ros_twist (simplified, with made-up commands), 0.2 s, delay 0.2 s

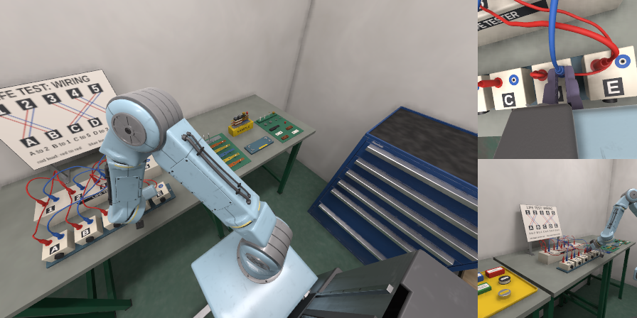R 506 278 916, 72 0 -69, -1 -100 -1, 11. Base. Camera 3 137 1497, 54 -40 -74, -60 -80 0

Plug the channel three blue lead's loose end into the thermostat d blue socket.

twist: {linear: {x: 0.001, y: 0.000, z: 0.037}, angular: {x: 0.00, y: 0.00, z: 0.00}}
gripper: {position: 0.000}
cmd_vel: {linear: {x: 0.000, y: 0.000}, angular: {z: 0.00}}
